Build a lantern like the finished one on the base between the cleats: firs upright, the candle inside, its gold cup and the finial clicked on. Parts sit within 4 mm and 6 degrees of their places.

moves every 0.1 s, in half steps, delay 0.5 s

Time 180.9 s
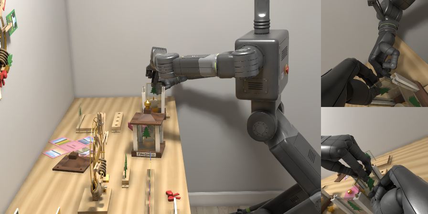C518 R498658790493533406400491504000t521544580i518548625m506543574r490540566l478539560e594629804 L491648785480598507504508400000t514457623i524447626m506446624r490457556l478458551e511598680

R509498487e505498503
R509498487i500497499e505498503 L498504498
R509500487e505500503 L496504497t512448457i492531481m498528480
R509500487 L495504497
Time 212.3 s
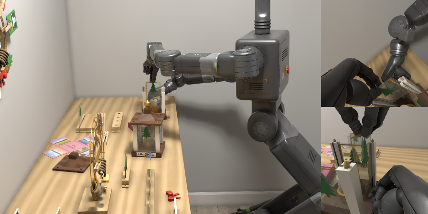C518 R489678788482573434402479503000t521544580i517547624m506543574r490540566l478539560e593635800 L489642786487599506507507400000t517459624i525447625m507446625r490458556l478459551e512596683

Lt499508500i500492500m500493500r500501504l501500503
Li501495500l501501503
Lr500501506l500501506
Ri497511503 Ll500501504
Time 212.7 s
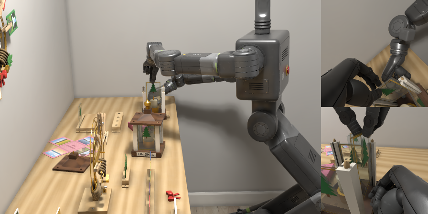C518 R489678788482573434402479503000t521544580i517547624m506543574r490540566l478539560e593635800 L489642786487599506507507400002t517461624i523445625m507444625r490459556l478460552e512596683

Lr500500504l500500504
hold
Lt499501500i500499500r500500502
Ri497512503
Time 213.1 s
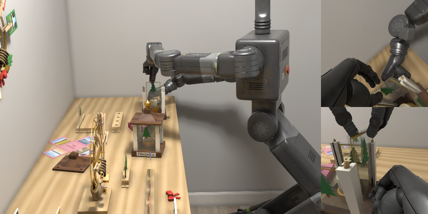C518 R489678788482573434402479503000t521544580i517547624m506543574r490540566l478539560e593635800 L489643785487599506507507400016t516468624i523437625m507437625r490460560l479460555e512596683

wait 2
Ri497513503 L496500499
L496502501
hold
L498500500
hold
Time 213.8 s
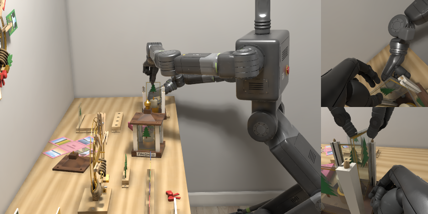C518 R489678788482573434402479503000t521544580i517547624m506543574r490540566l478539560e593635800 L489643785487599506507507400018t515470624i524436625m507437626r490460566l478461560e512596683

Ri497514503
L498502500
L500506500500500502500
L502510498499498504500
Ri497515503 L504512499499498504500
L502512500499498504500
L502512500499500504500
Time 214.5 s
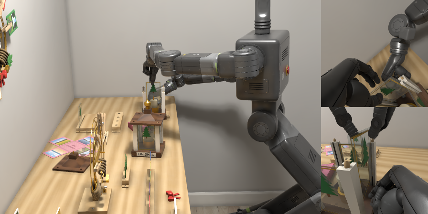C518 R489678788482573434402479503000t521544580i517547624m506543574r490540566l478539560e594635800 L488643786487599506507507400018t515470624i524436625m507437626r490460566l478461560e512596683

L502508500499500504500
hold
Ri497516504
hold
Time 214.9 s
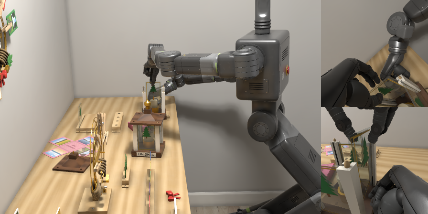C518 R489678788482573434402479503000t521544580i517547624m506543574r490540566l478539560e594635800 L489645785485599505508506400018t515470624i524436625m507437626r490460566l478461560e512597683

Lt500496500i500504500m499506499
Ri496516503
Lt500496500i500504500m500505500
Lt500496500i500504500m500504500
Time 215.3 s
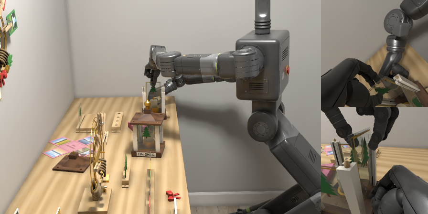C518 R489678788482573434402479503000t521544580i517547624m506543574r490540566l478539560e594635800 L490647786482598504508506400018t515470624i524436625m507437626r490460566l478461560e512597683

Lt500496500i500504500m500504500
Lt500496500i500504500m500505500
Lt500496500i500505500m500504500
Lt500496500i500505500m500501500
Lt500501500i500505500m500499500
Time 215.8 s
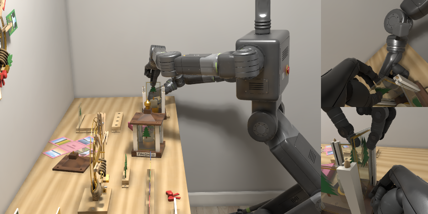C518 R489678788482573434402479503000t521544580i517548624m506543574r490540566l478539560e594635800 L490646786482598505508506400011t515467624i524440625m506442625r490460566l478461560e512597683

Lt502481492i498508496m499510495r500500499l501500499
Lt505463479i496516491m498519488r500500497l501500497
Lt508452465i494523485m498525483
Lt508454467i493522487r500500497l501500497
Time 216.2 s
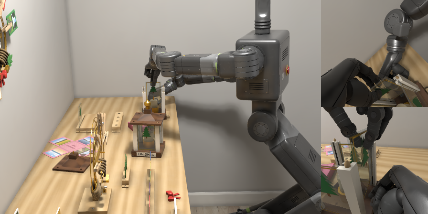C518 R489678788482573434402479503000t521544580i517548624m506543574r490540566l478539560e594635800 L490646786482598505508506400002t515463624i524445625m506447626r490460566l478461560e512597683

Lt508454467i491522487r500500497l500500498
Lt508455468i494524486l500500498
Li494524486r500500497l500500498
Ri496517504
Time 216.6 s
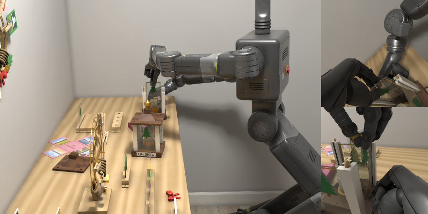C518 R489678788482573434402479503000t521544580i517547624m506543574r490540566l478539560e594635800 L490646786482598504508506400000t515460624i525448625m506448625r490460565l479461558e512597683

Lr500500497l500499498
hold
Ri496518504
Ri496520504 Lr499499499l500499498
Ri496519504
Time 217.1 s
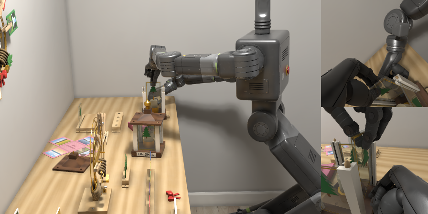C518 R489678788482573434402479503000t521544580i517547624m506543574r490540566l478539560e594635800 L490647786482598505508506400000t515459623i523448625m506448625r491460561l479461555e512597683

Ri496517504
Lm498525483r500499499l500499499
Ri496518504
Ri497514503 L496498497
Ri496519504 Lr500498499
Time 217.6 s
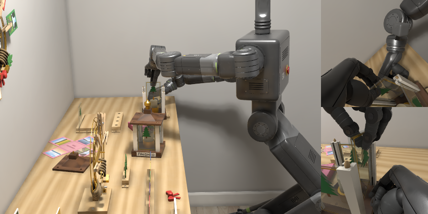C518 R489678788482573434402479503000t521544580i517549625m506543574r490540566l478539560e594635800 L490647786482598505508506400000t515459623i523448625m506448625r490460557l478459552e512597683

Ri497514503
L496498499
Ri496515503 L496496499
Ri496518504 L496494499
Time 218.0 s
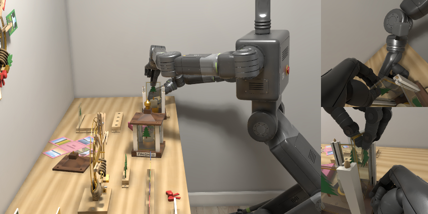C518 R489678788482573434402479503000t521544580i517549625m506543574r490540566l478539560e594635800 L490647786482598505508506400000t515459623i523448625m506448625r490459556l478458551e512597683

L496492499
Ri497513503 L496490499
Ri496518503 L496488499
Ri497512503 L496486499
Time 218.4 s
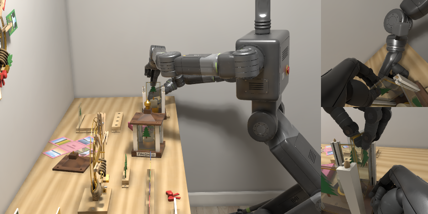C518 R489678788482573434402479503000t521544580i517549624m506543574r490540566l478539560e594635800 L490647786482598505508506400000t515459623i523448625m506448625r490457556l478458550e512597683

Ri497511503 L496484499e500484502
Ri497510503 L500488498
Ri498509503 L500492498
Ri498508502 L498494498
Ri498506502
Ri498505502
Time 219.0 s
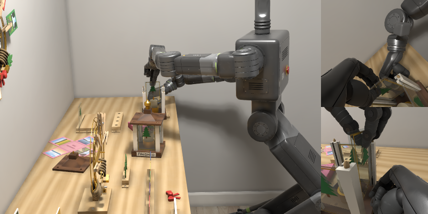C518 R489678788482573434402479503000t521544580i517549624m506543574r490540566l478539560e594635800 L489646786482598505508506400000t515459623i523448625m506448625r490457556l478458550e512597683

Ri499504502
Ri498508502
Ri499505501
hold
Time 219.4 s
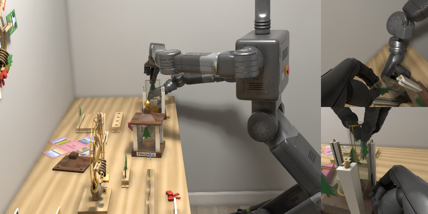C518 R489678788482573434402479503000t521544580i517548624m506543574r490540566l478539560e593635800 L489644786482598505508506400000t515459623i523448625m506448625r490457556l478458550e512595683

Ri499500501 L502500498
Ri500499500
Ri500498500
hold
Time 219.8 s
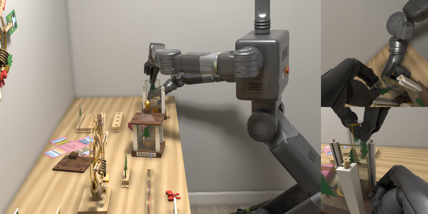C518 R489678788482573434402479503000t521544580i517547624m506543574r490540566l478539560e593635800 L489644786482598505508506400000t515459623i523448625m506448625r490457556l478458550e512595683

hold
Ri500497498
hold
Lt508456470i494523487
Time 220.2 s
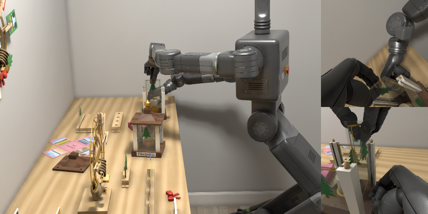C518 R488678788482573434402479503000t521544580i518546624m506543574r490540566l478539560e593635800 L489644786482598505508506400000t515459623i523448625m506448625r490457556l478458550e512595683

R509516496i500499500 L500498498t506462477i495519490m498521486
R509508498i501495498e503494505 Lt505468483i496516492m498518489
R507500497i500497499e503490507 L500496498500502500500t503475488i496512494m499515491
R504492499i501495498 Lt503478491i497511496m499513493
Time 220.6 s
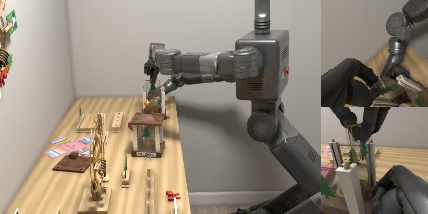C518 R488678788482573434402479503000t521544580i518545623m506543574r490540566l478539560e593635800 L489644786482598505508506400000t515459623i523448625m506448625r490457556l478458550e512595683

R501486504i501495498 L503496496t503480492i498510496m499512494
R500480512i500500501 L503494495500502500500t503482493
R501482516i499505502 Lt503482493i499509496m501511494
R502482519i499507503 L503496496500502500500t502483493i499508496m500510494
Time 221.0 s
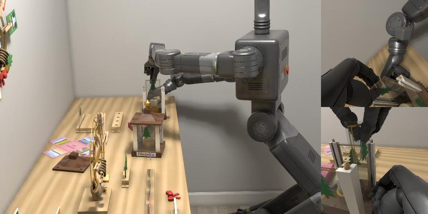C518 R489678788482573434402479503000t521544580i518546624m506543574r490540566l478539560e593634801 L489644786482598505508506400000t515459623i524448625m506448625r490457556l478458550e512595683

R502482519i499504502 L502496498m500509495
R501484516i499502501 L502494498t501484494i498507497
R500490510 L503494496500502500500
R502494502i500501500
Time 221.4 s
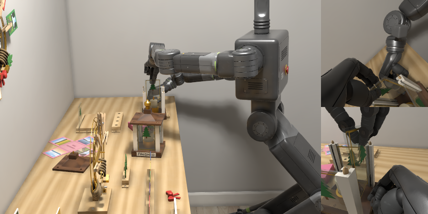C518 R489676790483574435402480503000t521544580i519541622m506543574r490540566l478539560e594633802 L489643786483598504506506400000t515460624i523448625m506448625r490457556l478458550e512594682

L501496496m498508496
hold
Ri500502501
Ri500502501
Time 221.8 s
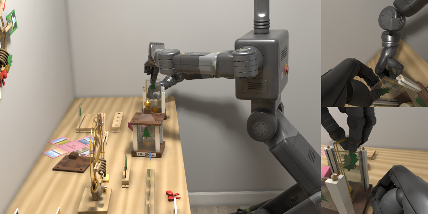C518 R489673794483574435402480503000t521544580i517548624m506543574r490540566l478539560e593631803 L489643786483598504505505400000t515461624i524448625m508448625r490457556l478458550e512594682

hold
hold
hold
hold
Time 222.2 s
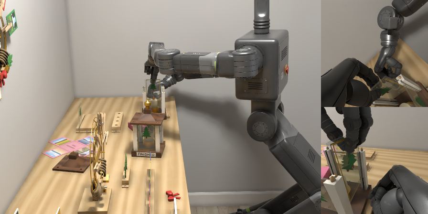C518 R489672795483574435402480503000t521544580i518546624m506543574r490540566l478539560e593630803 L489643786483598504505505400000t515461624i523447625m507448625r490457556l478458550e512594682

L505496497
hold
L503496496
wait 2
L501490496t501481493i498508497m498510495
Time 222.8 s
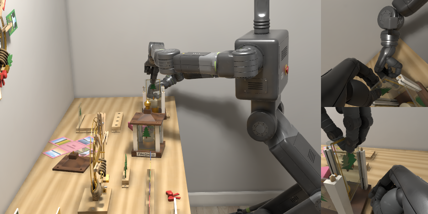C518 R489672795483574435402480503000t521544580i518547624m506543574r490540566l478539560e593630803 L489643786483598504505505400000t515461624i523447625m507448625r490457556l478458550e512594682

L501482496t502475489i497511495m498513492
L503478496t502474488
L503476496i498513494m499514491
L501470496m499514492
L501464496
L501460496i496511495
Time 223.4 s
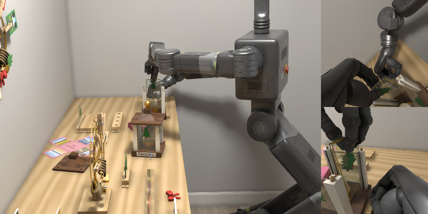C518 R489672795483574435402480503000t521544580i518547624m506543574r490540566l478539560e593630803 L490642786483598504505505400000t515461624i523447625m506448625r490457556l478458550e511594682

L501458496
L500456498
L502460498
L502464498
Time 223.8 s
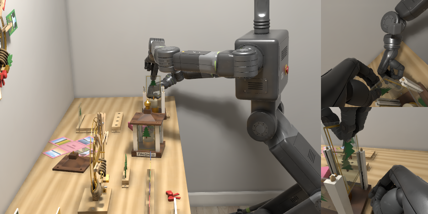C518 R489672795483574435402480503000t521544580i518547624m506543574r490540566l478539560e593630803 L490638785483598504505505400000t515460624i524448625m507448625r490457556l478458550e511591682

L501472496
L501484496
hold
hold
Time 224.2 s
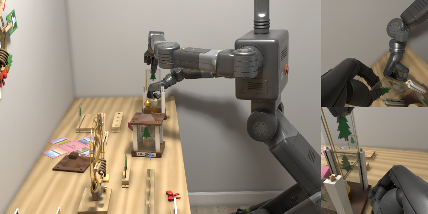C518 R489672795483574435402480503000t521544580i518547624m506543574r490540566l478539560e593630803 L490629785483598504505505400000t516460624i524448625m509449625r490457556l478458550e511587682

hold
L502498498500502500500t501477490i498510496m496513493
L502500498500504500500t501479491i498509496m496512493
L500502498498506500500t501480492i498508497m496511494
